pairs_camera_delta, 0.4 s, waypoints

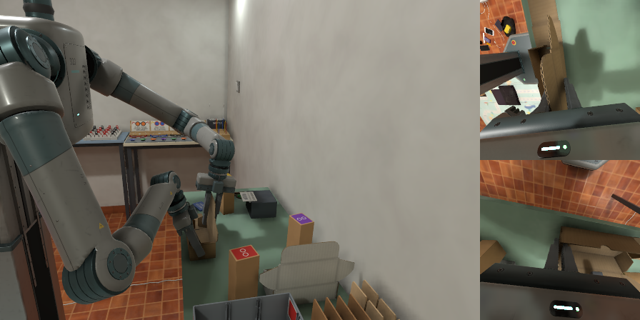R -130 296 962, 34 86 37, -25 -30 92, 7. L -109 213 1038, -19 96 22, 95 12 30, 22. Base. Camera 619, 3 -95 -31

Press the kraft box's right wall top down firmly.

R: position x=+0 y=+6 z=+2 rotation rx=-0.2 ry=+0.0 rz=+0.1 grip=-7 | L: position x=+24 y=+41 z=-76 rotation rx=+1.3 ry=-1.1 rz=+5.1 | base forward=+0 left=+0 turn_left=+0.0
